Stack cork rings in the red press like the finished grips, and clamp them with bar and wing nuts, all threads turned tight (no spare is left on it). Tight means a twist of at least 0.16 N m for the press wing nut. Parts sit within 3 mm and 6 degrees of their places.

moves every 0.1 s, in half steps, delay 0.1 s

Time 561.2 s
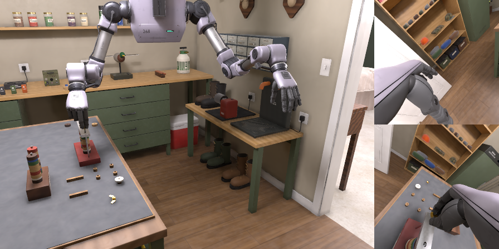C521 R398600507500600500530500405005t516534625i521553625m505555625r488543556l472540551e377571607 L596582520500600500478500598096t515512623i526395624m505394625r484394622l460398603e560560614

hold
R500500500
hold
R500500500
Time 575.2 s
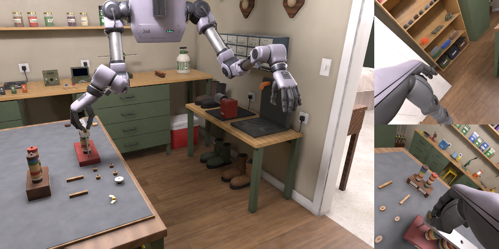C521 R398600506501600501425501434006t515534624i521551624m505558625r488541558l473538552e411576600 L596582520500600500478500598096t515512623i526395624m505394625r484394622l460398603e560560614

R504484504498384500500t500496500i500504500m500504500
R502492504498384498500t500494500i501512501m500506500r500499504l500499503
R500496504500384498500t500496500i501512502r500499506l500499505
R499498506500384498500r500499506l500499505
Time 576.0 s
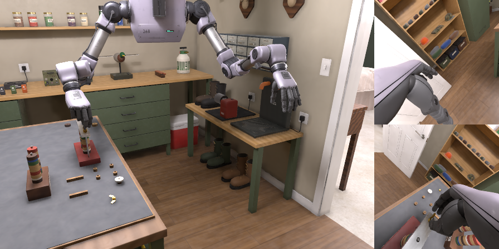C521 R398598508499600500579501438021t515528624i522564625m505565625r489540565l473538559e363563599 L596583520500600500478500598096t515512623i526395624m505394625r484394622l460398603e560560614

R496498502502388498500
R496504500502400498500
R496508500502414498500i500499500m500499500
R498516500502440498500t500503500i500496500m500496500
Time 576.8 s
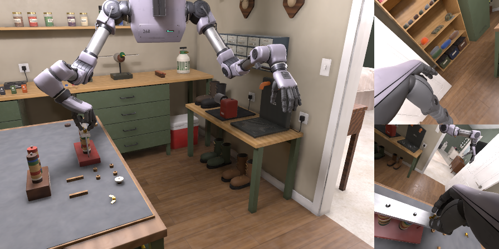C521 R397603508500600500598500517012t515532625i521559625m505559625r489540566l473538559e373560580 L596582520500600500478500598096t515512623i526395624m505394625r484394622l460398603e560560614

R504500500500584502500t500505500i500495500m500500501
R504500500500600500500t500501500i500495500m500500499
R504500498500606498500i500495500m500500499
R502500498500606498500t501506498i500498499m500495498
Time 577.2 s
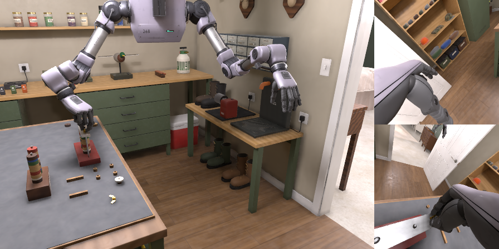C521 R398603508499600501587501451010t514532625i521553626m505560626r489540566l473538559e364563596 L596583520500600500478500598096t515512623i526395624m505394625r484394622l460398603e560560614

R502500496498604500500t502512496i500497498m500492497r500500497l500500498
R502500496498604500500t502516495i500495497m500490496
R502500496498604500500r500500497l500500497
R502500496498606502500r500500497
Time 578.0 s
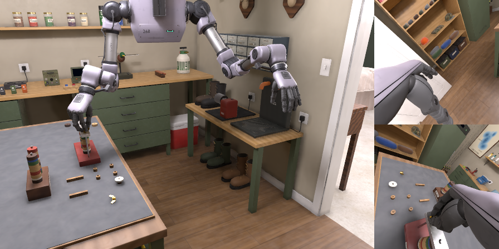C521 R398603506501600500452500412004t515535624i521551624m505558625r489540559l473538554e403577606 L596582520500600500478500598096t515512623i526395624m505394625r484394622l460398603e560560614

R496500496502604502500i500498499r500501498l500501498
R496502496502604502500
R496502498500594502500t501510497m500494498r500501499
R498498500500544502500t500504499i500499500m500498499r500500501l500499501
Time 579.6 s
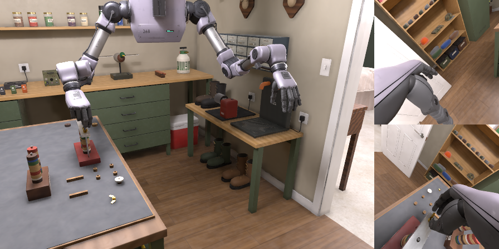C521 R398598508498600500578502437021t515529624i522564625m505565626r489540566l473537560e364563599 L596583520500600500478500598096t515512623i526395624m505394625r484394622l460398603e560560614

R496498502502384496500
R496502500502396498500
R496508500502410498500t500502500i500499500m500498500
R498518502502440498500t500505500i500496500m500494500
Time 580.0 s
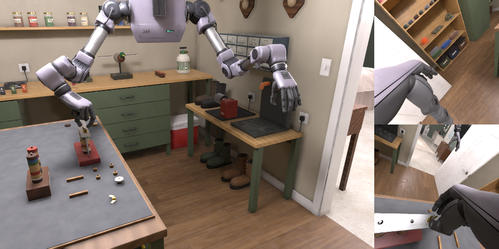C521 R397599508500600500600500509020t515529624i522564625m505564626r489540566l473537560e370559582 L596582520500600500478500598096t515512623i526395624m505394625r484394622l460398603e560560614

R498524502502468500500
R500518502502492500500t500505500i500496500m500494500
R502508500500514500500t501500500i500496500m500499499
R502504500500552502500i500496500
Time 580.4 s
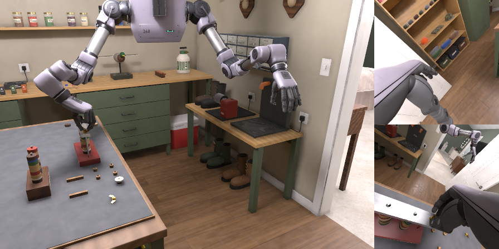C521 R397603508500600500598500518011t514532625i522559625m505559626r489540566l473537560e373560580 L596582520500600500478500598096t515512623i526395624m505394625r484394622l460398603e560560614

R504502500500586502500i500496500
R504500500500598500500i500495500
R504500498500606498500i500495500m500500501
R502500496498606498500i500495500
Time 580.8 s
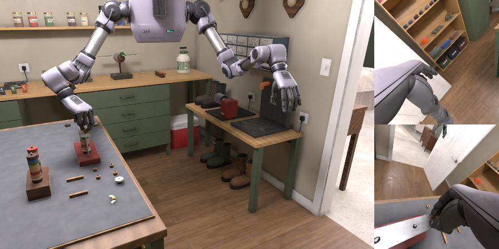C521 R398603508499600501587501451011t515531625i521554625m505560625r489540566l473537560e365563596 L596582520500600500478500598096t515512623i526395624m505394625r484394622l460398603e560560614

R502500496498606500500t501506499i500499499m500498499
R502502496498604500500t501511497i500497498m500494497r500500497l500500498
R502502496498602500500t501516495i500495497m500492496
R502500496498604500500t501514496r500500497l500500497
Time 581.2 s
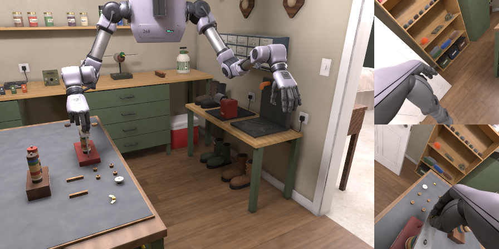C521 R398603507501600500527500404006t515534624i521553625m505559625r489540564l473537558e378572608 L596583520500600500478500598096t515512623i526395624m505394625r484394622l460398603e560560614

R500500496500604502500i500495498r500500497
R499500494500606502500r500500497l500500498
R497500494500604502500m500493497r500500497l500500498
R498500496502604502500r500501497l500500498
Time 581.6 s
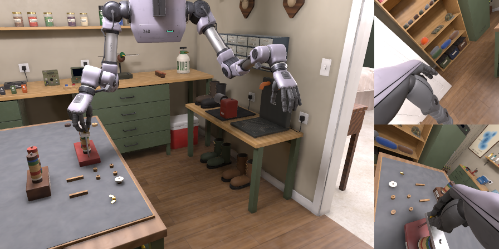C521 R398603506502600500452500412005t515535624i521552624m505558624r489540560l473537555e403577606 L596582520500600500478500598096t515512623i526395624m505394625r484394622l460398603e560560614

R496500496502604502500
R496500496502606504500r500501498l500501498
R496502498500596504500
R496500500500562502500m500494498r500501498l500501498
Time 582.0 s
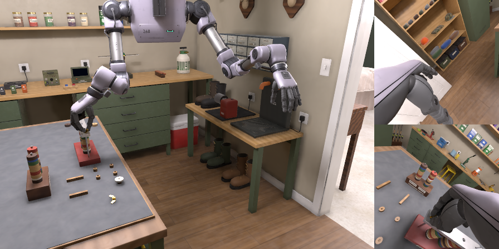C521 R397603506501600499405500469005t515535624i521551624m505558624r488541557l473538553e416574593 L596582520500600500478500598096t515512623i526395624m505394625r484394622l460398603e560560614

R498500500
R498502500
Ri500498499r500501499l500501499
R498502500502496500500t501510497i500499500m500496498
R500498500502480500500t500503499m500499499
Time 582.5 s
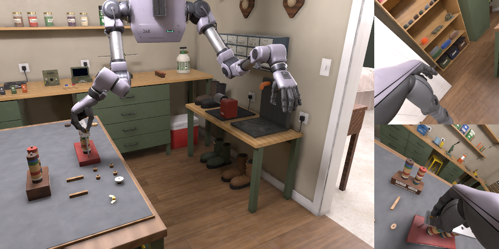C521 R397603506500600499402500478004t515535624i521551624m505558625r488543556l472539551e417573591 L596582520500600500478500598096t515512623i526395624m505394625r484394622l460398603e560560614

R500494500500458500500t500499500i500500499m500501500r500499501l500499501
R502486502500428500500i500500499
R504480504500400500500t500499500i500502500m500502500
R504480504500388500500t500498500i500502501m500502500
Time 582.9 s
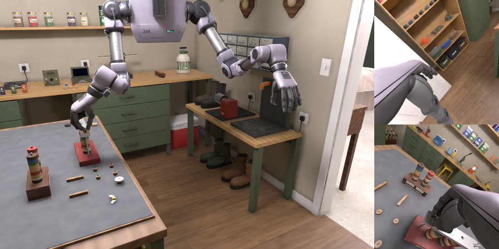C521 R398601506500600500419500442005t515534624i521551623m505558625r488542556l473538552e412576600 L596582520500600500478500598096t515512623i526395624m505394625r484394622l460398603e560560614

R504484504500384500500t500496500i501509501m500504500r500499503l500500503
R502490504500384498500t500495500i501511501m500506501r500499505l500499505
R501496506500382498500i501510501m500504501r500499505l500499505
R499498506500382498500r500499506l500500504
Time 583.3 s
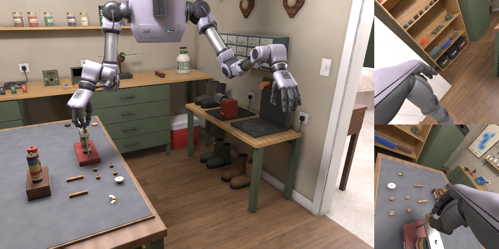C521 R398598507499600501491501400017t514530624i522561624m505564625r489541560l473538556e387575607 L596582520500600500478500598096t515512623i526395624m505394625r484394622l460398603e560560614

R500498504500384498500
R498498504500384496500i500501500r500500503
R498498504502384496500l500500501
R496498502502384498500r500500501
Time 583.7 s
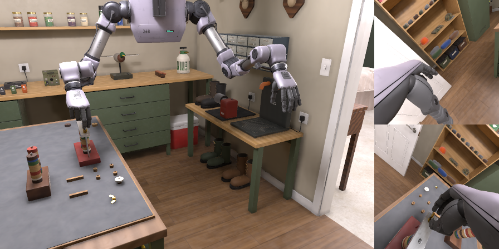C521 R398598508499600500570501429021t514529624i522564625m505565625r489540565l473538559e363563599 L596582520500600500478500598096t515512623i526395624m505394625r484394622l460398603e560560614

R498498500502384498500
R496502502502396496500
R496508502502414496500t501501500m500498500
R498518500502440498500t501504500i500496500m500495500
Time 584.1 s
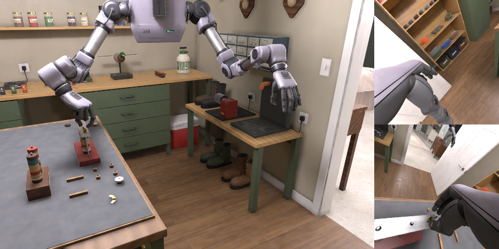C521 R397599508500600500600500501021t514529624i522564625m505564625r489540566l473538560e369559582 L596582520500600500478500598096t515512623i526395624m505394625r484394622l460398603e560560614

R500522500502468500500m500495500
R500518502500492502500t500504500i500496500m500495500
R500510500500514502500t500503500i500496500m500495500
R502504500500550500500t500504500i500496500m500495500
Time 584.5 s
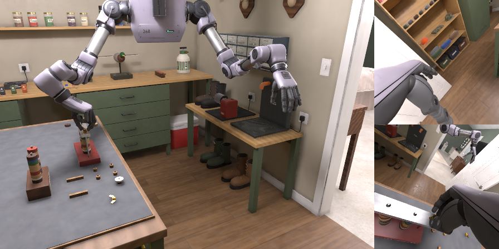C521 R397603508500600500598500520012t515532624i522560625m505559626r489540566l473538560e373560580 L596582520500600500478500598096t515512623i526395624m505394625r484394622l460398603e560560614

R504500500500584500500t500499500i500496500m500499499
R504500500500600500500i500496500m500500499
R504500498500606500500i500496500
R502500498498604498500i500496500
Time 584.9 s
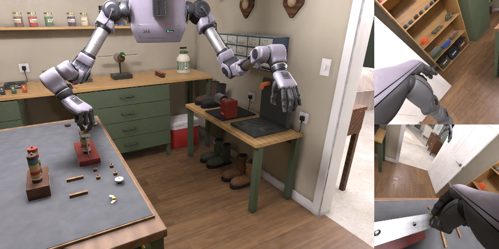C521 R398603508499600501591501459011t514531624i521555625m505559626r489540566l473538560e365563596 L596582520500600500478500598096t515512623i526395624m505394625r484394622l460398603e560560614

R502500496498604498500t501503500i500500499m500498499
R502502496498602500500t501509498i500498499m500495498r500500499l500500499
R502502496498604502500t501514496i500496498m500492497r500500497l500500497
R500500496500604502500t501514496i500494498m500492497
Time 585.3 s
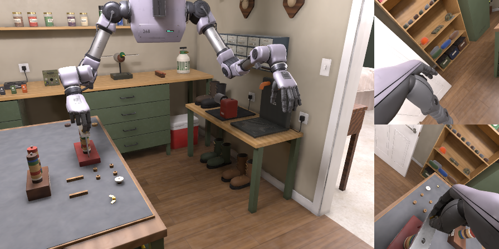C521 R398603507500600500537500407007t515533624i521553625m505559625r489540565l473538559e378572608 L596582520500600500478500598096t515512623i526395624m505394625r484394622l460398603e560560614

R500500496500604500500m500492497r500500497l500500498
R500500496500606502500m500491496r500500497l500500498
R498500496500606502500t501512496l500500498
R498502496502604502500i500496499r500500497l500500498
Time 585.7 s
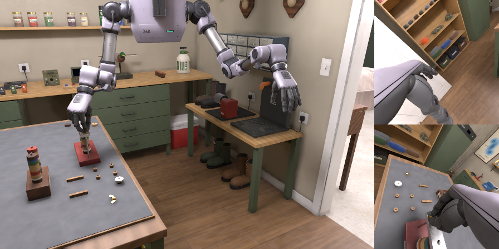C521 R398603506501600500461500408004t515535624i521551624m505558626r489540561l473538556e403577606 L596582520500600500478500598096t515512623i526395624m505394625r484394622l460398603e560560614

R496502496502604502500
R496502496502604502500t501513496r500501497l500501498
R496502498500592502500t501510497i500497499m500494497
R498498500500542502500t500503499i500499500m500498499r500500501l500499500
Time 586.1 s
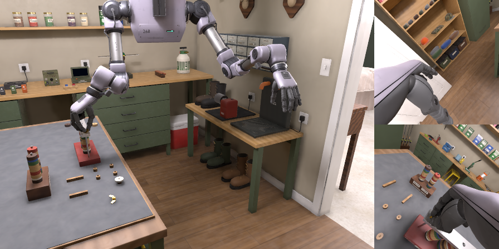C521 R397603506501600499408501461004t514535624i521550624m505558625r488541558l473538553e416574593 L596582520500600500478500598096t515512623i526395624m505394625r484394622l460398603e560560614

R500496500502480502500t501500500i500501500m500501500l500499501
R502488502502432500500t501499500i500502500
R504478502500402500500t500499500i500502500m500501500
R504480504500388500500t500498500i500502500m500502500
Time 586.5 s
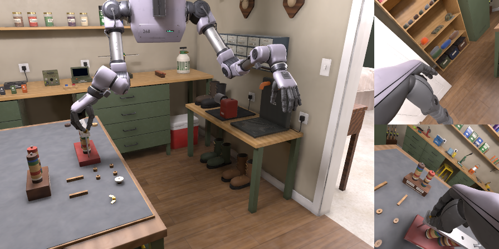C521 R398601506501600500419501442006t515534624i521551624m505558625r489540559l473538554e412576600 L596582520500600500478500598096t515512623i526395624m505394625r484394622l460398603e560560614

R502484504500384500500t500496500i501507500m500504500r500500502l500500502
R502490504500384498500t500494500i501511501m500506500r500500504l500500504
R501496506500382498500t500496500i501510501r500500505l500500504
R501498506500384498500t500499500i501507501r500500504l500500503
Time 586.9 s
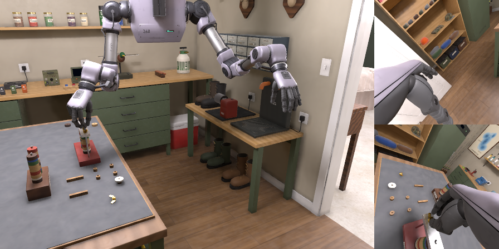C521 R398598507499600501492501400018t515529624i522560625m505563625r489540562l473538557e387575607 L596582520500600500478500598096t515512623i526395624m505394625r484394622l460398603e560560614

R500498504500384496500
R498498504500384496500l500500501
R496496504500382496500r500500501
R496496502502386498500
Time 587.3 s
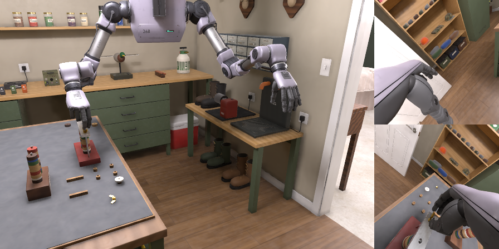C521 R398598508498600500571501430021t515529624i522565625m505565625r489540565l473538559e363563599 L596583520500600500478500598096t515512623i526395624m505394625r484394622l460398603e560560614

R498498500502386498500
R498502500502394496500
R496508502502412496500t500501500i500499500m500498500
R498518502502440498500t500504500i500495500m500495500
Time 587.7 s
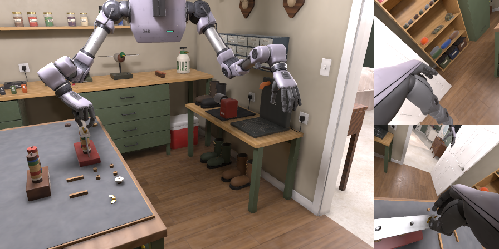C521 R397599508500600500600500501021t515529624i522565625m505565625r489540566l473538559e369559582 L596582520500600500478500598096t515512623i526395624m505394625r484394622l460398603e560560614

R500522500500468500500m500495500
R500518502500492500500t500504500i500495500m500495500
R500508500502514500500t500499500i500495500m500495500
R502504500502550502500i500495500m500497500
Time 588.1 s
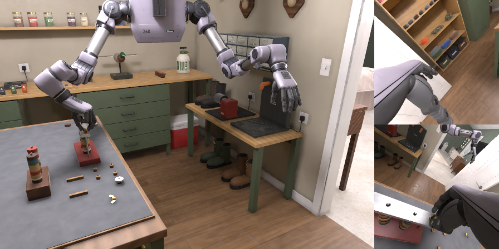C521 R397603508500600500598500520012t514532624i522559625m505559626r489540566l473538559e373560580 L596582520500600500478500598096t515512623i526395624m505394625r484394622l460398603e560560614

R504500500500584502500i500495500m500500499
R502500500500602500500i499495500
R502500498498604498500t501502500i500499500m500497499
R502500498498604500500t501507498i500498498m500493498r500500499l500500499
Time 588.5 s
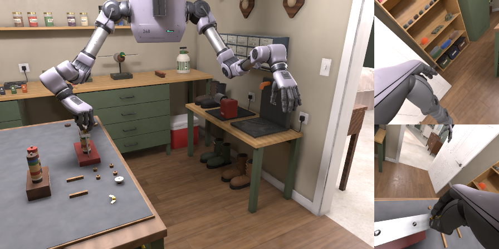C521 R398603508499600501591501459012t514530624i521554626m505561626r489540566l473538559e365563596 L596583520500600500478500598096t515512623i526395624m505394625r484394622l460398603e560560614

R502500498498604500500t501513496i500496497m500491497r500500497l500500497
R502502496498604500500t501514496i500494497m500491496
R502502496498604500500t501511497r500500497l500500498
R502502496500602500500i500497499m500492496r500500497l500500498
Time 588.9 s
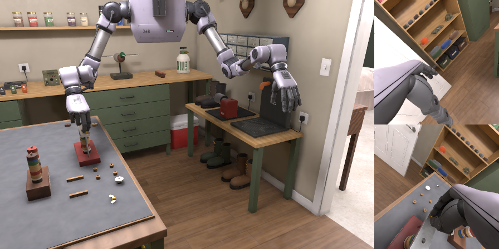C521 R398603507500600501537500407004t515535623i521551623m505558625r489540563l473538557e378572608 L596582520500600500478500598096t515512623i526395624m505394625r484394622l460398603e560560614

R502502496500604502500m500492497l500500498
R500502496500604502500r500500497l500500498
R500502496500606502500l500501498
R498502496500604502500t501511497i500498500m500492497r500501497l500501498
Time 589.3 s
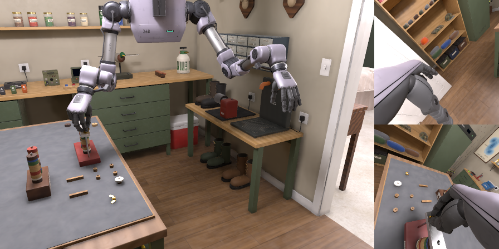C521 R398603506501600500461500408003t515536623i521550623m505557625r489540560l473538554e403577606 L596582520500600500478500598096t515512623i526395624m505394625r484394622l460398603e560560614

R498502498502604502500t501509497i500499500l500501498
R498504498502604502500
R498504498502596502500t500505498i500501500m500494497r500501499l500501499
R498504500502560502500t500504499i500502501m500496498r500501501l500501501
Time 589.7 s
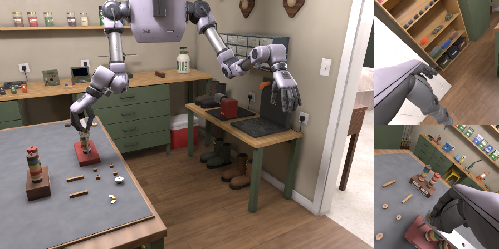C521 R397603506501600499408501461003t515535623i521550623m505556625r488541557l473539552e416574593 L596582520500600500478500598096t515512623i526395624m505394625r484394622l460398603e560560614

R500504500502522502500
Ri500500501r500500502l500499502
hold
R502502500500496500500t501505499i500499499m500496498
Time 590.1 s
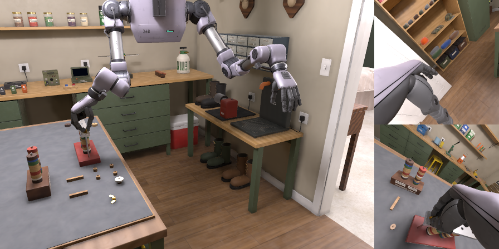C521 R397603506500600500402500479005t514534624i521551625m505556625r488542559l473539554e417573591 L596582520500600500478500598096t515512623i526395624m505394625r484394622l460398603e560560614

R502500500500480500500t500502500m500499500l500501500
R504498502502458500500t500499500i500501500m500501500r500500499l500501499
R504488502502428500500i500502501
R504480502500404498500t500498500i500502501m500501500
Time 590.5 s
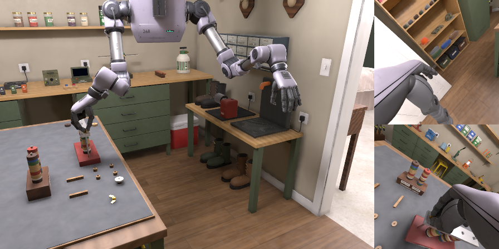C521 R397602506500600500409500457005t514534624i521552624m505557625r488542559l472539553e414575597 L596582520500600500478500598096t515512623i526395624m505394625r484394622l460398603e560560614

R504480504500388498500t500498500i500502500m500502500
R504484504500386500500t500496500i500505500m500505500r500500501l500500501
R502490504498382500500t500494500i501511500m500507500r500499504l500499503
R501496506498382498500t501496501r500499505l500499504
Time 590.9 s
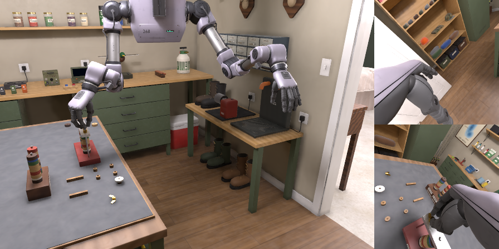C521 R398598506500600501470500405013t514531624i521556625m505561625r488542559l472539554e395576607 L596582520500600500478500598096t515512623i526395624m505394625r484394622l460398603e560560614

R499498506500384498500t501499501i501507501r500499505l500499504
R498498504502386498500r500499504l500499503
R498498504502384498500l500499502
R496498504502382498500
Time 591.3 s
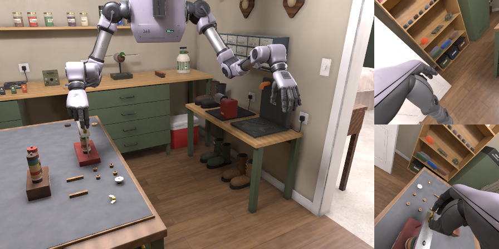C521 R398598507499600500554501416022t515528625i522565626m505565625r489540565l473538558e367566602 L596582520500600500478500598096t515512623i526395624m505394625r484394622l460398603e560560614

R496498502502386496500l500500501
R496498500502388496500
R496502500502398498500
R496508500502412498500t500503500i500497500m500498500
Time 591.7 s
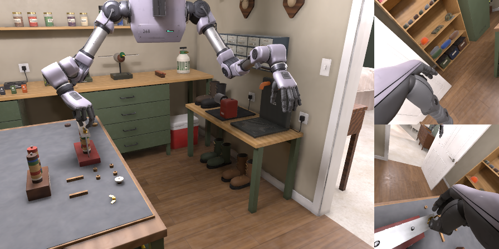C521 R397599508499600500599501485021t515528625i522565626m505565625r489540566l473538559e367560586 L596582520500600500478500598096t515512623i526395624m505394625r484394622l460398603e560560614

R498518502502440498500t500506500i499494500m500495500
R498522502502470500500t500506500i499494500m500495500
R498518502502492502500t500506500i499494500m500494500
R500510500500512500500t500501500i499494500m500494500
